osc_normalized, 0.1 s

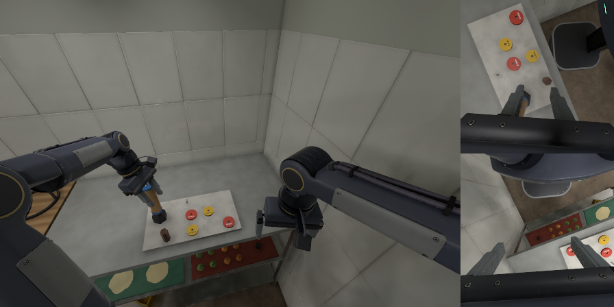R 295 -107 1121, 0 0 -100, 0 100 0, 110. L 434 300 1053, -4 -32 -95, -99 16 -1, 43. Base. Camera 58 7 1560, 78 6 -62, 8 -100 0

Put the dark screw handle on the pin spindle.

[0.002, 0.000, -0.001, 0.000, 0.000, 0.000, -1.00, -0.044, -0.013, -0.118, 0.071, -0.011, -0.066, 0.22, 0.000, 0.000, 0.000]
